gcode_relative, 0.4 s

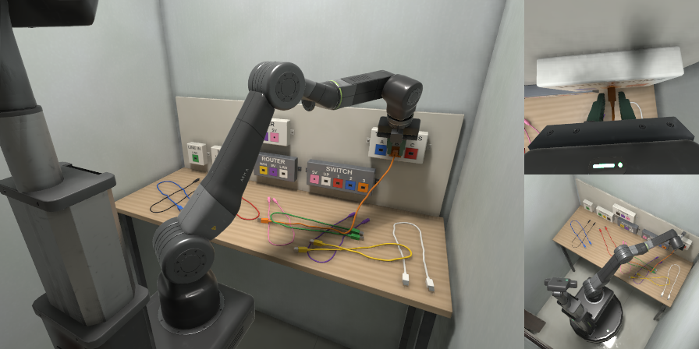R 654 -389 243, 47 0 -88, 1 -100 1, 24. Base. Camera -345 -433 555, 81 43 -39, 46 -89 -2

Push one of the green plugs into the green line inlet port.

G91 G1 X-24.3 Y3.7 Z21.2 A0.1 B0.1 C2.0 S21.3
